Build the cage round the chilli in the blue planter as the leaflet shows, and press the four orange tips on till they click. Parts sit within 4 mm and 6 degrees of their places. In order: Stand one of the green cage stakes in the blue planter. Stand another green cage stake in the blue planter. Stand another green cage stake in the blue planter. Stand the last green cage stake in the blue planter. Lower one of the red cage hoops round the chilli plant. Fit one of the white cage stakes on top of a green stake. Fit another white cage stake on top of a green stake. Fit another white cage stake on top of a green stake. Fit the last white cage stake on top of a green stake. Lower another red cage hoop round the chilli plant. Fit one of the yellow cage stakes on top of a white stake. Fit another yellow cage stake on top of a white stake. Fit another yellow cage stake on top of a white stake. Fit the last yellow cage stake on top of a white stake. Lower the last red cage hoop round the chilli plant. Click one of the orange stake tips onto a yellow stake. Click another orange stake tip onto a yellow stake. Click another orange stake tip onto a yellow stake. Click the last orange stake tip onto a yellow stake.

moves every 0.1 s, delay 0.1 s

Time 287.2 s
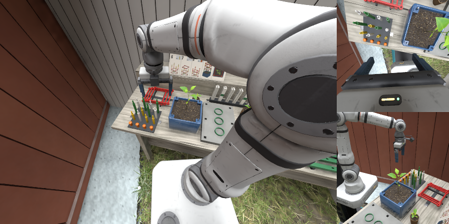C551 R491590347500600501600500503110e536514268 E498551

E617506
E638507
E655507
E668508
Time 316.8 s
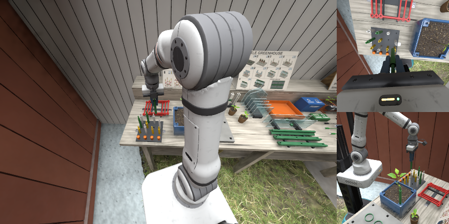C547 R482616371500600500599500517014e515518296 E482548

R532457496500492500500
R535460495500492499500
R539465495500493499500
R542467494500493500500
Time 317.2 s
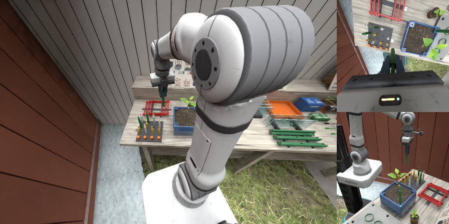C547 R496598369500600500596500528014e522516285 E482548

R545470493499492500500
R547474493499492499500
R548477494500492499500
R549479493500492499500
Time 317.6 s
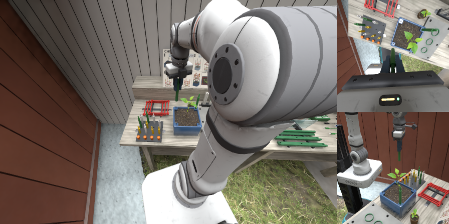C547 R515586366499600500592501539014e525515276 E482548

R551485492500492499500
R551494493500492499500
R549510494500492500500
R545525494500492500500
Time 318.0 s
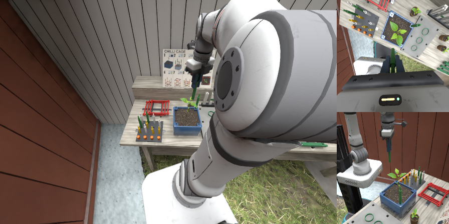C547 R536581363500600500587500550014e525515271 E482548

R535539495500493499500
R526547496500493499500
R517552497500492499500
R511553498500492499500
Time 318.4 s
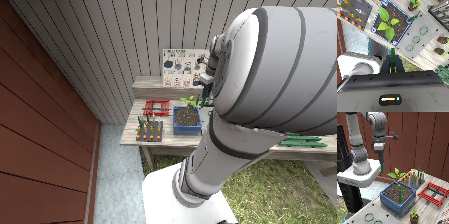C547 R550597360499600500581501559014e526515274 E482548

R506550499500493499500
R504544500500494500500
R502533500501495500500
R500521499501497500500
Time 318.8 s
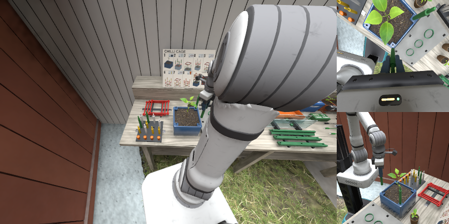C547 R552618360500600499574501567014e528515281 E482548

R499509499
R500503500
hold
hold
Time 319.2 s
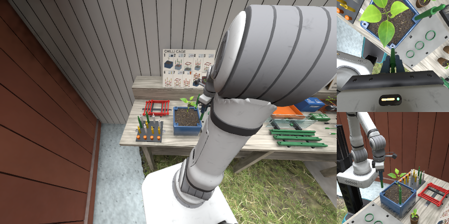C547 R552622360500600500573500568014e529516284 E482548

R500507499
R500515499
R500520499
R500520499
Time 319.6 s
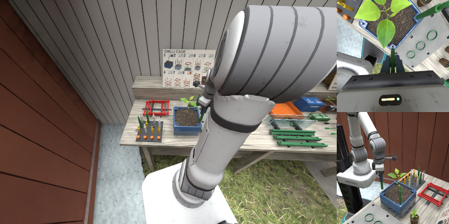C547 R552626360500600500573500568014e529516285 E482548

R500517499
R500514500
R500511500
R500510499
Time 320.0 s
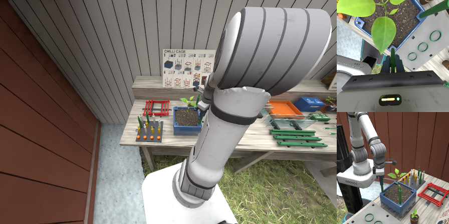C547 R552633360500600500573500568014e531517291 E482548

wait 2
R500501500
hold
R500500500500500500500
hold
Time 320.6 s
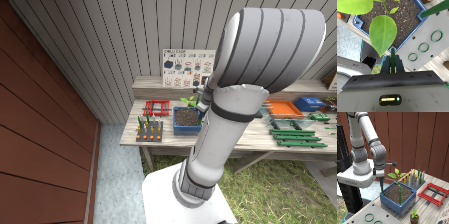C547 R552635360500600500573500568014e531517291 E482548

hold
hold
R500500500500500500517
hold
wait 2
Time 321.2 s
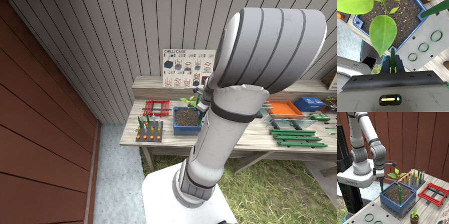C547 R552635360500600501573500568019e531517291 E482548

hold
hold
R500499500
R500494500
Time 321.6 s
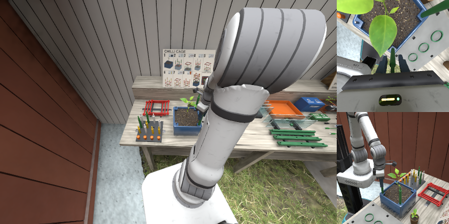C547 R552635360500600501573500568031e531517291 E482548

R500486500499499500500
R500475500
R500467500500500500500
R499461500500502500500
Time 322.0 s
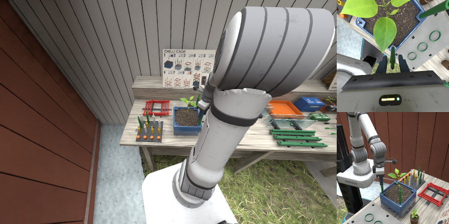C548 R552629360500600500573500569031e530516288 E482548

R496458501500505500500
R487457505500507500500
R475459508500509500500
R463468511499510500500
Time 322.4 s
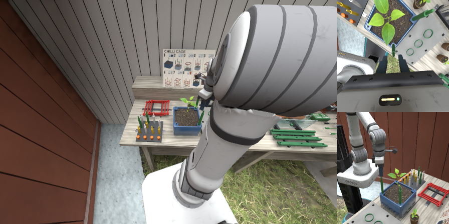C547 R550611360500600500577500564031e527515279 E482548

R454479513499510500500
R449491515500510500500
R447498515500510501500
R447504515500510501500
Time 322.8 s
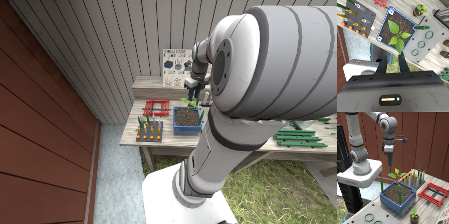C547 R532601366501600500585499552031e526515277 E482548

R447508515500510501500
R447511515500510500500
R447513515500510500500
R448515515500510501500
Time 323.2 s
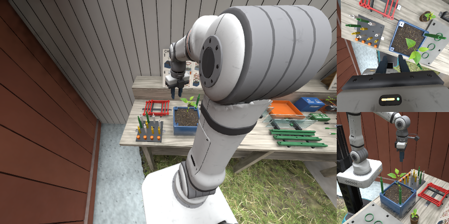C547 R509603372501600500592499539031e524516285 E482548

R448516515500510501500
R449518515500510501500
R450522514500510501500
R453527513501510501500
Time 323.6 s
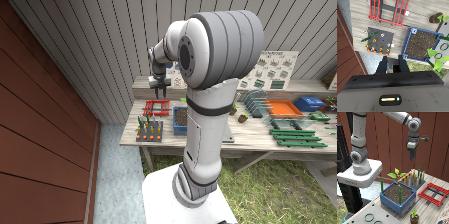C547 R487610378501600499597499525031e517518297 E482548

R456532513501510500500
R461538512500510500500
R467544510500510501500
R476546507501510501500
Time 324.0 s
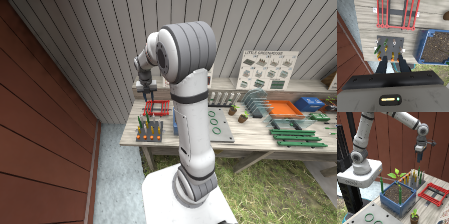C547 R469622383501600500599499511031e507524310 E482548

R484545504501509501500
R492537502500507500500
R497525501500505500500
R500512500
